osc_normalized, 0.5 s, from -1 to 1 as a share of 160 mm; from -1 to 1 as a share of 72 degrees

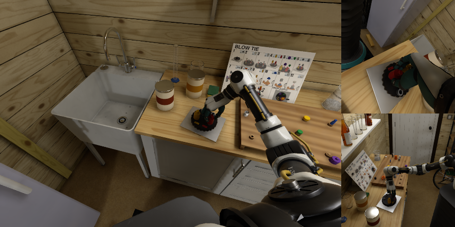R 432 -384 990, 0 0 -100, 22 97 0, 27, tips 15 25 124, 24 67 125, 7 67 125, -10 40 66, -21 39 60. Base. Head -21 48. Camera 64 -35 1548, 62 -24 -75, -36 -93 0

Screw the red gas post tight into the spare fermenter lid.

[-0.006, -0.003, -0.003, -0.003, -0.002, -0.388, 0.83, 0.004, 0.070, -0.016, -0.004, -0.040, -0.010, -0.006, -0.031, -0.009, 0.001, 0.004, -0.014, -0.002, 0.000, -0.012, 0.000, 0.000, 0.000, 0.000, 0.000]
